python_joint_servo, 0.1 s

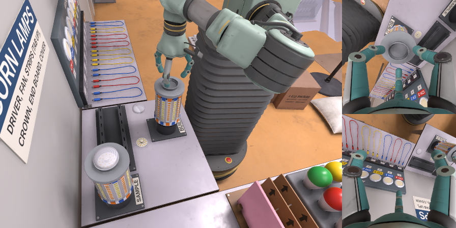R joints 128 4 -102 54 -103 133 92, 522 -22 1239, 0 0 -100, 0 100 0, 142, tips 0 -82 147, 71 41 147, -71 41 147. L joints 119 62 -102 125 -110 115 94, 376 300 1045, 0 0 -100, 33 94 0, 70, tips 0 43 147, 37 -21 147, -37 -22 146. Torso joints 341. Base. Camera 450 822 1449, -11 -66 -75, -99 9 7
right.servo_j([2.236, 0.073, -1.775, 0.949, -1.800, 2.325, 1.605])
right.gripper.move(0.142)
right.move_thumb(0.000, -0.082, 0.147)
right.move_index(0.071, 0.041, 0.147)
right.move_middle(-0.071, 0.041, 0.147)
left.servo_j([2.081, 1.091, -1.784, 2.174, -1.912, 2.006, 1.634])
left.gripper.move(0.070)
left.move_thumb(0.000, 0.043, 0.147)
left.move_index(0.037, -0.021, 0.147)
left.move_middle(-0.037, -0.022, 0.146)
torso.move(0.341)
base.move(0.000, 0.000, 0.000)

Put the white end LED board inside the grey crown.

left.servo_j([2.081, 1.090, -1.786, 2.168, -1.914, 2.007, 1.628])
left.gripper.move(0.069)
left.move_thumb(0.000, 0.040, 0.147)
left.move_index(0.035, -0.020, 0.147)
left.move_middle(-0.036, -0.021, 0.147)
